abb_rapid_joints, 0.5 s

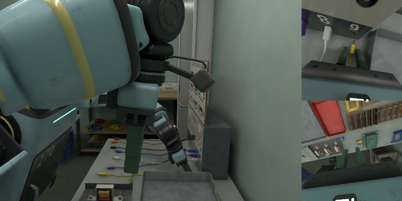R joints 150 61 -97 102 -60 115 -132, 398 -347 354, -12 1 -99, -1 -100 -1, 25. L joints 112 44 -112 104 52 -57 76, 576 222 19, 50 -2 -87, -1 -100 2, 25. Torso joints 442. Base. Camera 433 -666 508, -3 98 -19, 100 3 0
T_ROB_R: MoveAbsJ [150.3,61.0,-97.3,102.5,-60.1,115.3,-132.4], vmax, fine, tool0;
T_ROB_R: g_MoveTo 24.8;
T_ROB_L: MoveAbsJ [111.7,44.0,-111.7,104.5,52.5,-56.6,76.4], vmax, fine, tool0;
T_ROB_L: g_MoveTo 24.8;
Set_torso [442.3];
Set_base [0.0,0.0,0.0];

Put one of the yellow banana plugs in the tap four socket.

T_ROB_L: MoveAbsJ [111.5,43.9,-111.7,104.4,52.3,-56.5,76.5], vmax, fine, tool0;
T_ROB_L: g_MoveTo 0.0;
